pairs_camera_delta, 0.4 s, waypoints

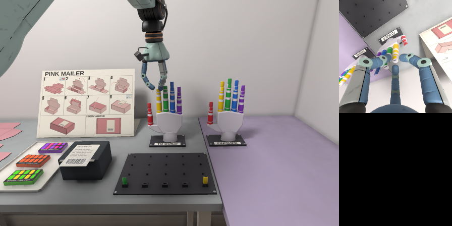R -42 -98 730, 6 93 37, -49 -30 82, 22, tips 0 -19 147, 16 9 146, -17 9 146. Base. Camera 400, -3 -93 -36

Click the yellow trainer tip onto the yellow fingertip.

position x=+2 y=-5 z=-41 grip=+1 thumb thumb_x=+0 thumb_y=+0 thumb_z=+0 index index_x=+1 index_y=+0 index_z=+0 middle middle_x=-1 middle_y=+1 middle_z=+0 | base forward=-1 left=+0 turn_left=+0.0
